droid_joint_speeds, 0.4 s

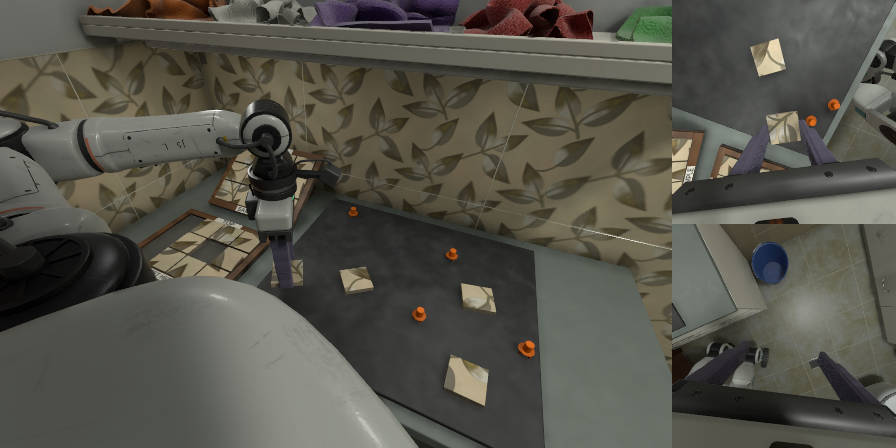R joints 136 61 -118 102 -67 98 -142, 419 -336 220, 0 0 -100, 0 -100 0, 128. L joints 90 107 -87 131 -88 92 -6, 259 441 72, 0 0 -100, -49 -87 0, 55. Torso joints 312. Base. Head 56 38. Camera 118 72 474, 44 65 -62, 83 -56 0

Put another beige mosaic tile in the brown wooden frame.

[0.00, 0.00, 0.00, 0.00, 0.00, 0.00, 0.00, 0.00, 0.05, 0.64, -0.04, -0.24, -0.02, 0.03, -1.24, 0.63, 0.001, 0.000, 0.000, 0.000, 0.00, 0.00]
